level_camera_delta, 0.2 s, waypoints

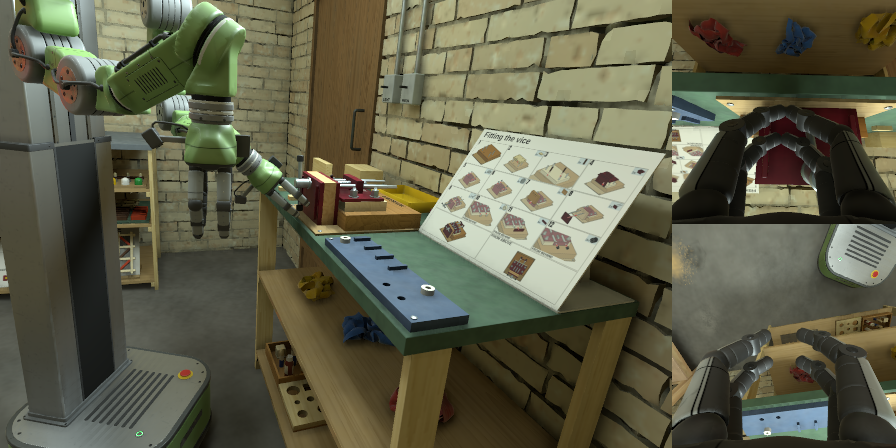R -171 192 585, 0 100 1, -22 -1 98, 27, tips 18 -22 147, 18 22 147, -18 22 147, -18 -22 147. L -70 257 974, 71 65 27, -35 0 93, 0, tips 18 8 145, 18 -5 146, -18 -10 145, -18 4 145. Base. Camera 1153, 2 29 96, 100 -8 0

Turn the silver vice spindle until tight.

R500500501499499500501i500500500m500500500r500500500 L489511526500500500501t500499500i500504499m500502499r500499500 B500500500
